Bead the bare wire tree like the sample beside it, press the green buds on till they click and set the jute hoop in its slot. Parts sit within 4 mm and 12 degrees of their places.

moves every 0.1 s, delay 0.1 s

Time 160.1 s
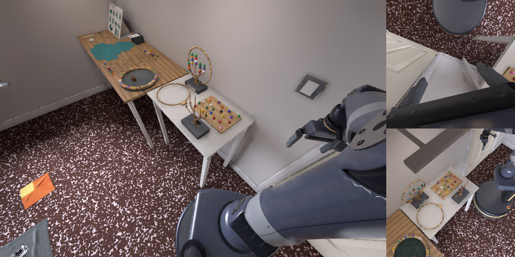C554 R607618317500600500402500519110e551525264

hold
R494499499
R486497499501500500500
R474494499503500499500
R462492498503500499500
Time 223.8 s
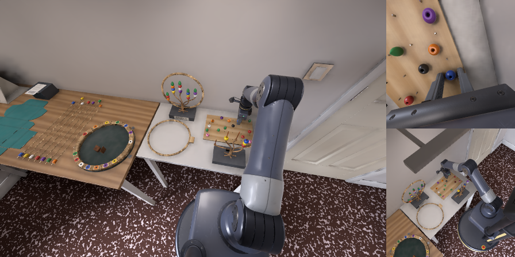C554 R574674396500600500528500596027e560565331

hold
hold
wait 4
R500488499
R499476497
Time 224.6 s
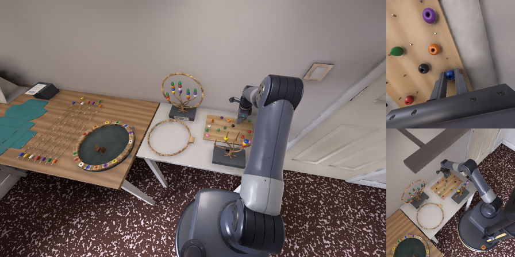C554 R574674396500600500528500596019e560565331

R493466488500501500500
R487461477500502500500
R482459469500503500500
R479459466500503500500
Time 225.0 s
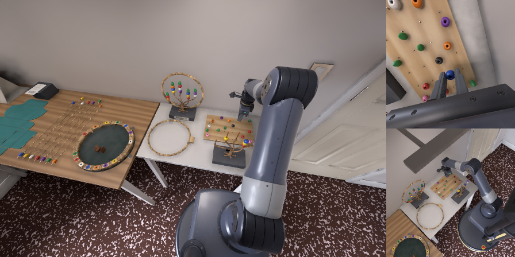C554 R570659389500600500530500595019e557555323

R479460465499503500500
R479461464499503500500
R478460464499503500500
R479460465500503500500
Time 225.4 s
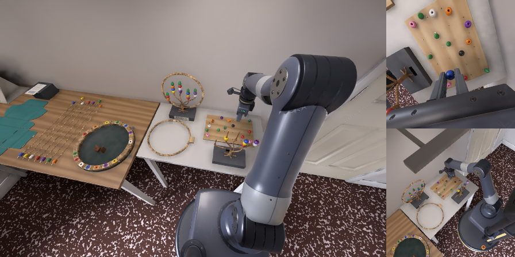C554 R561642374500600500534500594019e551540306

R478461463500503500500
R478463462499504501500
R477466461499504501500
R476469460499503500500
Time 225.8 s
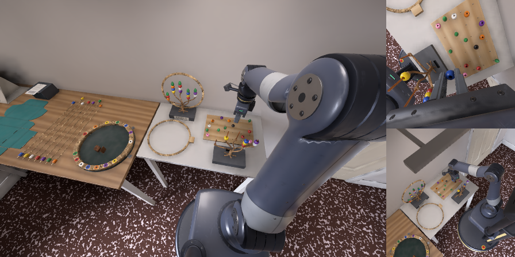C554 R551625358500600500539500592019e546530286

R475473460499503500500
R476476461
R481482468500502501500
R487489478500502500500
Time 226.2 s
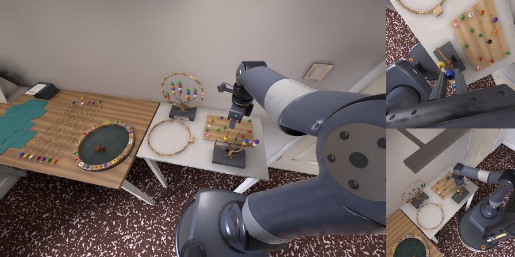C554 R541614341500600500543500590019e544525265

R494495489
hold
R500500500
hold
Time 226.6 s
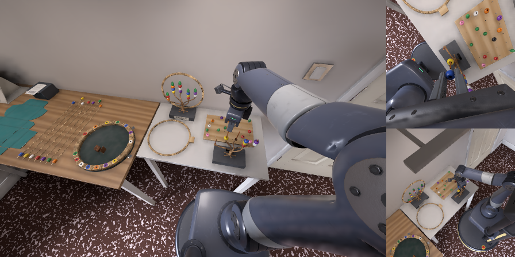C554 R538612336500600500544500590019e544525258

hold
hold
R501500501
hold
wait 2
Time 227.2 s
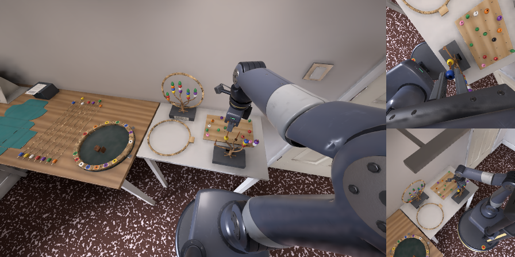C554 R538612336500600500544500590019e544525258

R500507500
R500514500
R501515500
R501514499
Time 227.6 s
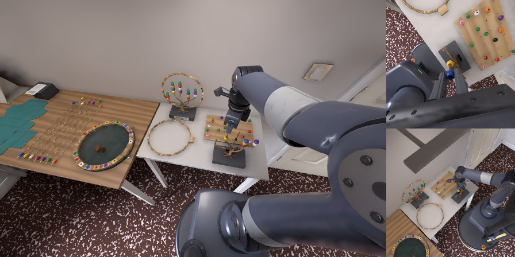C554 R538616337500600500544500590019e544525260

R501517499
R500520500
R500522500
R501520500
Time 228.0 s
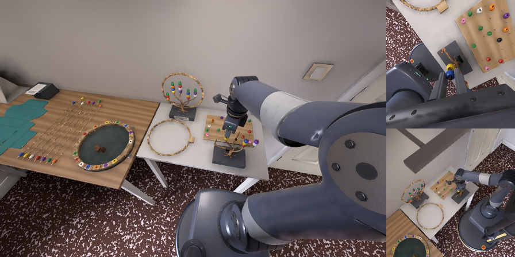C554 R538624337500600500544500590019e544525263

R501512500
hold
hold
R500501500500500500513
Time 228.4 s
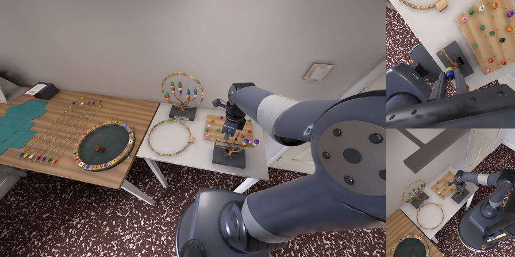C554 R538628337500600500544500590019e543525266

hold
hold
R501499499
R501497499
